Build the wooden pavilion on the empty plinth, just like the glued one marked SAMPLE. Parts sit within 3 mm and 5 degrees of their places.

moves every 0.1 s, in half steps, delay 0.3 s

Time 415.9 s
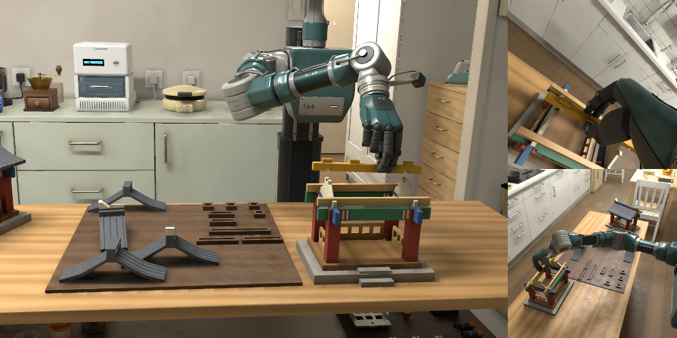C515 R566566525497600495513496401005t514537624i523557625m506557625r490543556l478542551e494543592

hold
R500502504498502498500
R500508504498506496500
R500510504
R502510502
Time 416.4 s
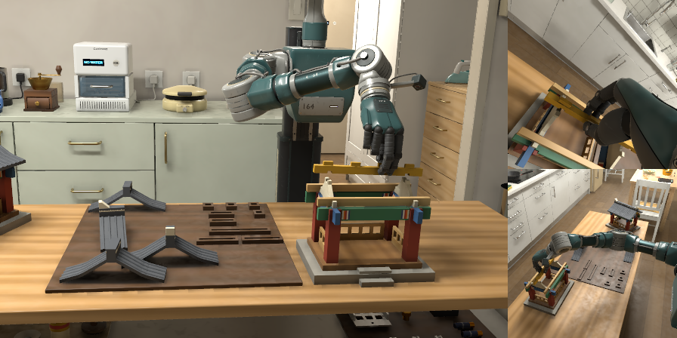C515 R566567525497600495513496401005t514537624i523557625m506557625r490543556l478542551e495544592

R502510502
R502512504
R502512504
R500512502
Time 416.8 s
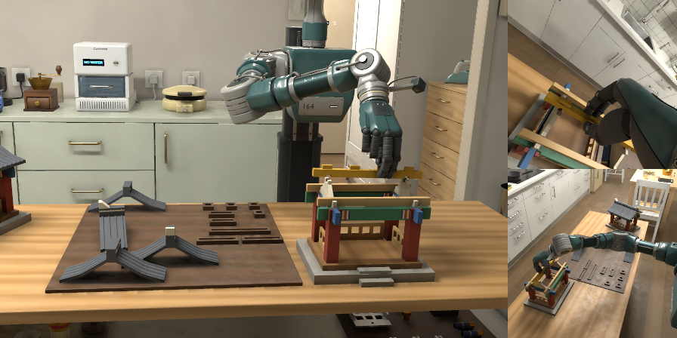C515 R566569525499600494510495401005t514537624i523557625m506557625r490543556l478542551e494545592

R500508502
hold
hold
hold
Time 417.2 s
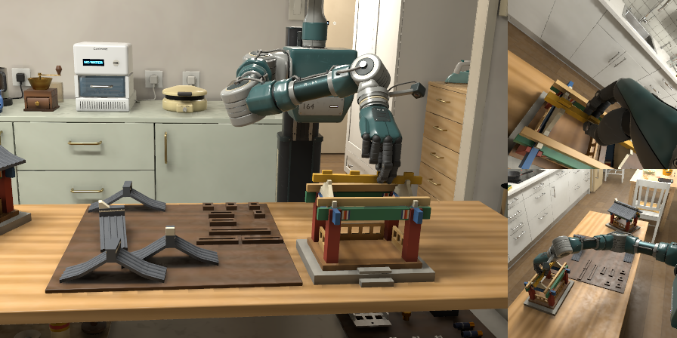C515 R566572525498600494510495401005t514537624i523557625m506557625r490543556l478542551e494547592

Rt502513496
R502500504
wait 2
Rt501511497i499495498m500494497
Rt500504499i500498499m500498499
Rt500499500i500501500m500501500
Rt500499500i500501500
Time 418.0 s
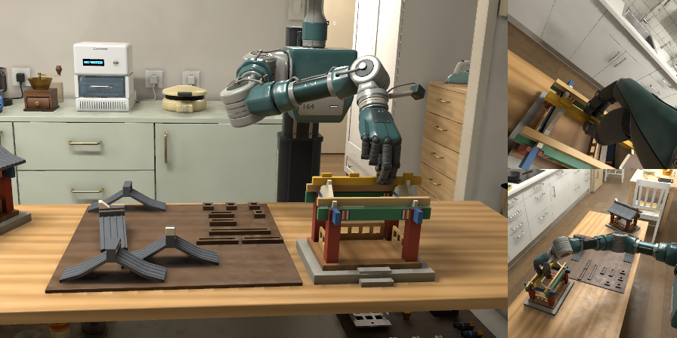C515 R566572525499600494510495401005t514537624i523557625m506557625r490543556l478542551e493547592

Rt500498500i500502500m500502500
Rt500498500i500502500m500502500
R502500502t500495500i500505500m500505500r500499501l500500501
Rt501490500i500509500m500509500r500498504l500499504
Rl500499503
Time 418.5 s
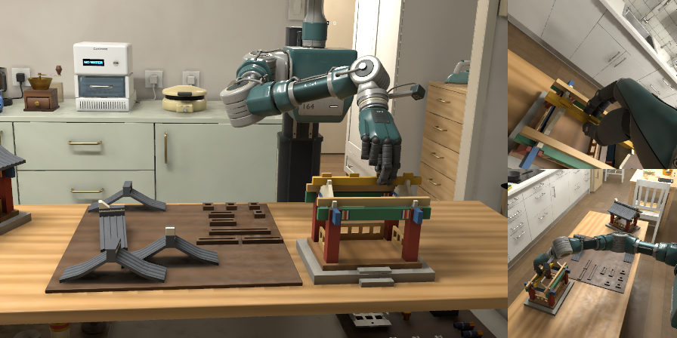C515 R566572525498600494510495401009t514535624i524559625m506559625r490543556l478542551e493547592

Rr500499506l501498505
Rr500499505l500500503
Rr500499504l500500503
R502496504r500500502
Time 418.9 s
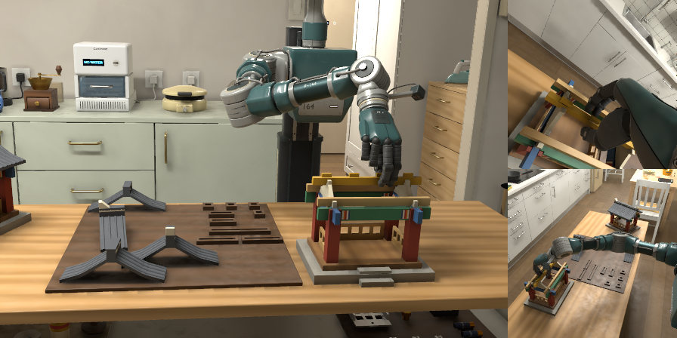C515 R566572525498600494510495401026t515526624i524567625m506568625r490541559l478541554e494547592

R502480504r500500502
R500458502r500500502l501500501
R492438503500504500500i500501500e502464496
R480430507500510500500e496458496
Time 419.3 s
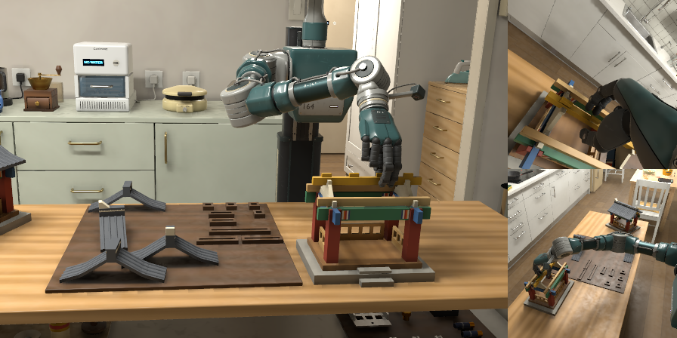C515 R566572525498600494510495401029t515525624i524569625m506569625r490540564l478540558e494547592

R451444513502520498500l500499501
R419470519502532498500
R397488523504536500500
R391492525504536500500
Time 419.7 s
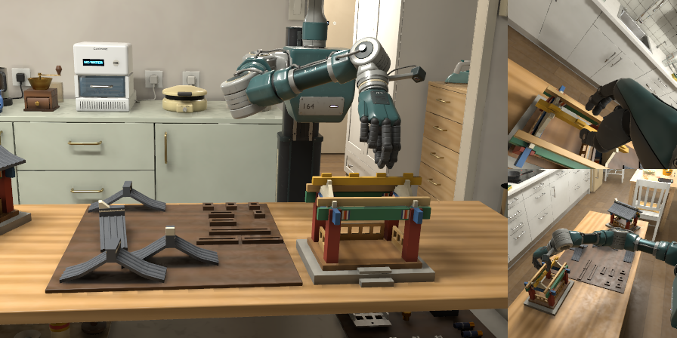C515 R564561525498600495507495400030t515524624i524569625m506569625r490540566l479540559e493541592

R391494527502534500500e429500519
R391494527502530500500
R391494527502526500500
R391496527502524500500
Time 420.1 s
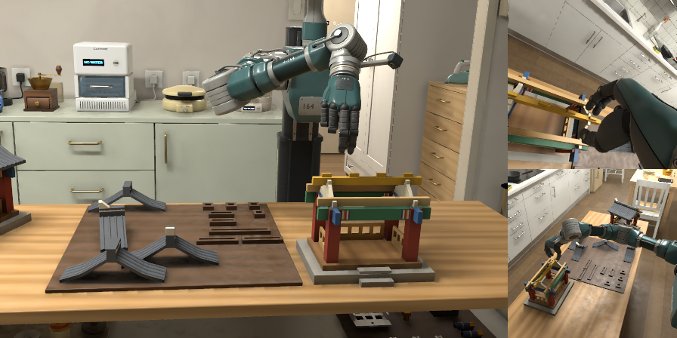C515 R547557529499600497486497401030t515524624i524570625m506569625r490540566l478539559e481541594

R391498525502524500500
R391498525504522500500
R397496525502518500500e433498542
R405498524502516500500e439496542
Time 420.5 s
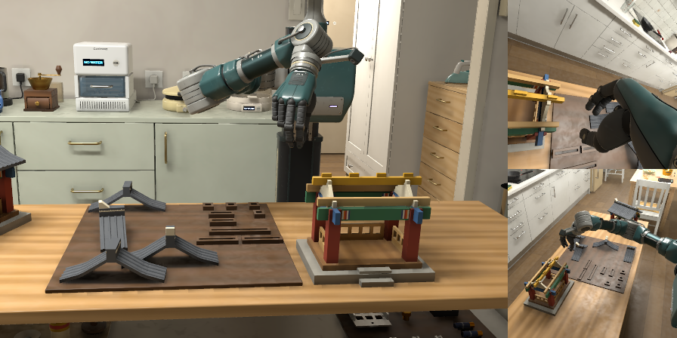C515 R521556535499600498463498407030t515524624i524570625m506569625r490540566l478539559e465542600

R419498521502512500500e450498537
R437498516502508500500e460500533
R465498510500504502500
R488498505500502502500
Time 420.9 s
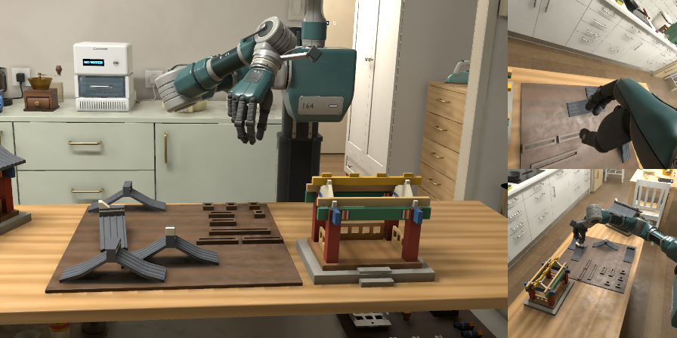C515 R498556539500600499451500413030t515524624i524570625m506569625r490540566l478539559e451542608

hold
hold
hold
B499508493
